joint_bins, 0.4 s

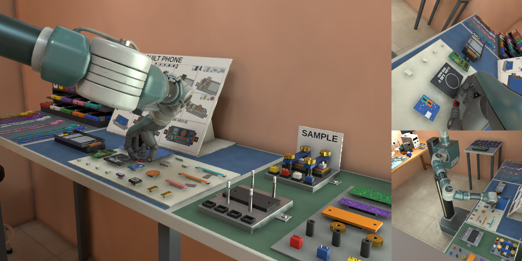R joints 64 43 -79 75 109 -65 -75, 551 -135 3, 0 0 -100, -8 100 0, 8, tips 17 30 106, 18 63 108, 6 43 74, -10 40 66, -21 39 60. Torso joints 685. Base. Camera -48 -876 332, 72 65 -25, 68 -74 1

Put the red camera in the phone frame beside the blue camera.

128 128 128 128 128 128 128 0 128 131 128 128 122 128 128 128 128 128 128 128 128 128 128 128 128 128 128
